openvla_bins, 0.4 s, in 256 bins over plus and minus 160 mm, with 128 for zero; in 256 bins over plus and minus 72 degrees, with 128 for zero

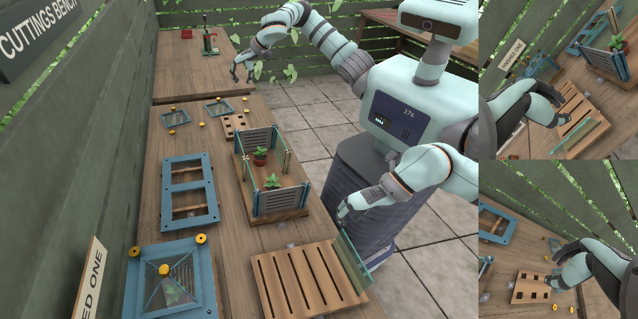R 11 -288 878, 0 72 69, -95 -21 22, 29, tips 13 19 104, 20 60 105, 6 60 105. L 264 140 578, 0 72 69, 98 -13 14, 20, tips 13 -23 105, 20 -56 105, 5 -56 105. Base. Camera 690, -1 -72 -69

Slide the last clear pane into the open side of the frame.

128 128 128 128 128 128 91 128 128 128 128 128 128 128 128 128 140 173 118 129 128 127 65 128 128 128 128 128 128 128 128 128 128 128 128
